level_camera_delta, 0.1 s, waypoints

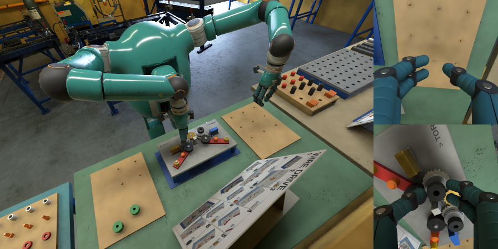R -52 542 430, 0 100 -1, -6 1 100, 30, tips 0 -24 146, 12 23 147, -12 23 146. L 296 499 573, 1 100 0, 86 -1 50, 19, tips 0 19 145, 12 -18 147, -12 -18 147. Base. Camera 650, -5 74 67, 100 7 0

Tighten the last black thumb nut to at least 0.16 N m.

R500499500501467500499t500500500i500500499m500499500 L501500500500500500499t500498500i500501500m500501500 B499500500
